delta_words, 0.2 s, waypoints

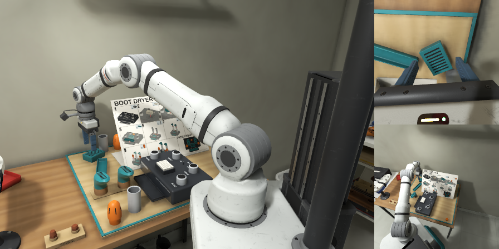R -405 495 1042, 1 100 0, -64 1 77, 76. Base. Camera 574, 1 35 94, 100 -3 0

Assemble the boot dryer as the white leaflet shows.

R right 4 down 4 away 2 tipaway 2 ccw 9 tipright 2 close 5 B500500500
